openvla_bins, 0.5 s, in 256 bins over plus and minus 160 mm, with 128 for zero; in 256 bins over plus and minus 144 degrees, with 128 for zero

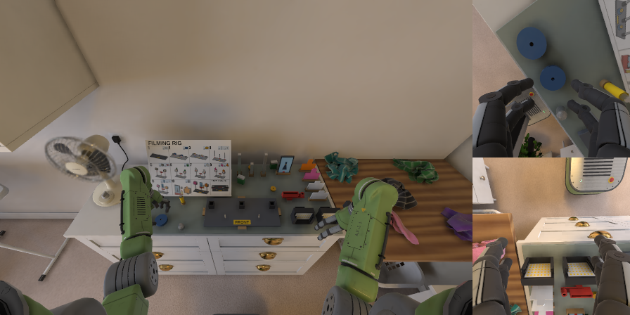R 383 280 672, 0 71 70, -100 0 0, 126, tips 18 -74 147, 18 74 147, -18 74 147, -18 -74 147. L -349 253 798, 0 72 70, 52 -59 61, 55, tips 18 37 147, 18 -35 147, -18 -35 147, -18 35 147. Base. Camera 827, 0 -72 -70

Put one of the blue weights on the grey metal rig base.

128 128 128 128 128 128 255 128 128 128 128 128 128 128 128 128 128 128 128 127 134 135 128 127 127 116 128 128 128 128 128 128 128 128 128 128 128 128 128 128 128
